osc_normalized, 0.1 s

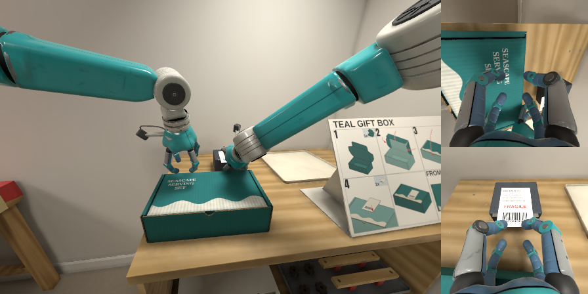R 663 -102 94, 81 5 -58, -38 -71 -60, 42, tips 0 -25 123, 25 0 123, 0 31 124, -29 0 124. L 561 57 140, 32 -1 -95, 67 71 22, 44, tips 0 29 123, 29 0 123, 0 -29 123, -29 0 123. Base. Camera 169 -9 337, 93 -9 -35, -10 -100 0

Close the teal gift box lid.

[0.000, 0.000, 0.000, 0.000, 0.000, 0.000, 0.36, 0.000, 0.000, 0.000, 0.000, 0.000, 0.000, 0.000, -0.013, 0.000, 0.006, 0.000, -0.002, 0.000, 0.000, 0.000, 0.000, 0.000, 0.000, 0.30, 0.000, 0.000, 0.000, 0.000, 0.000, 0.000, 0.000, 0.000, 0.000, 0.000, 0.000, 0.000, 0.000, 0.000, 0.000]
